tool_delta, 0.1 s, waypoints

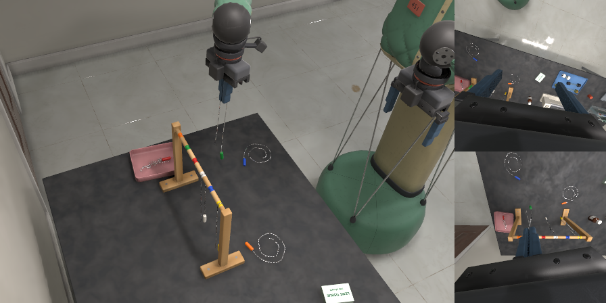R 27 761 878, -3 100 -2, 64 0 -77, 1. L 434 696 736, 0 100 0, 50 0 -86, 110. Camera 1145, 3 74 67, 100 -4 0

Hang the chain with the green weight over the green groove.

R488497471500499507499 L500500500500500500500
